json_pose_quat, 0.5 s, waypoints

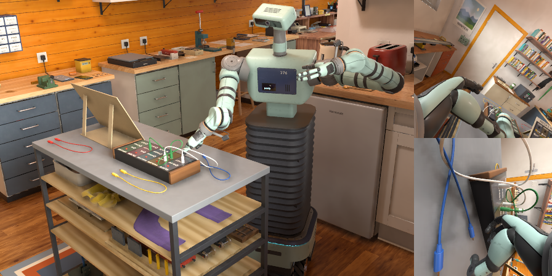R 592 -251 40, -40 -48 -78, 86 -50 -14, 33, tips 13 8 92, 12 70 92, 5 36 63. L 515 186 380, -3 -98 -18, -99 1 13, 81, tips 13 10 103, 18 -89 104, 3 -89 105. Base. Camera 2167 454 748, -87 -35 -35, -36 93 -4
{"right": {"position": [0.592, -0.251, 0.040], "rotation": [0.106, 0.806, 0.491, -0.314], "gripper": 0.033, "thumb": [0.013, 0.008, 0.092], "index": [0.012, 0.070, 0.092], "middle": [0.005, 0.036, 0.063]}, "left": {"position": [0.515, 0.186, 0.380], "rotation": [0.490, 0.569, -0.514, 0.415], "gripper": 0.081, "thumb": [0.013, 0.010, 0.103], "index": [0.018, -0.089, 0.104], "middle": [0.003, -0.089, 0.105]}, "base": [0.000, 0.000, 0.000]}

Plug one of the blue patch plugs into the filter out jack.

{"right": {"position": [0.590, -0.251, 0.008], "rotation": [0.105, 0.806, 0.491, -0.314], "thumb": [0.013, 0.008, 0.093], "index": [0.013, 0.071, 0.093], "middle": [0.005, 0.036, 0.062]}}
